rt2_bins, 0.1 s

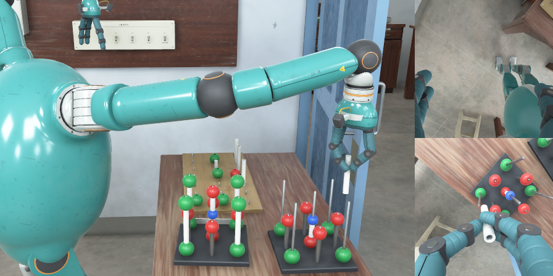R 409 -687 243, 0 1 -100, -20 98 1, 0, tips 0 -8 145, 12 3 146, -12 10 147. L 295 326 389, 0 0 -100, 0 -100 0, 126, tips 0 75 145, 12 -74 147, -12 -74 147. Base. Camera -439 -1275 657, 58 74 -34, 79 -61 1

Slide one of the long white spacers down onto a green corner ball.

0 128 127 128 128 128 128 254 128 128 128 128 128 128 128 128 128 128 128 128 128 128 128 0 128 128 128 128 128 128 128 128 128 128 128 128
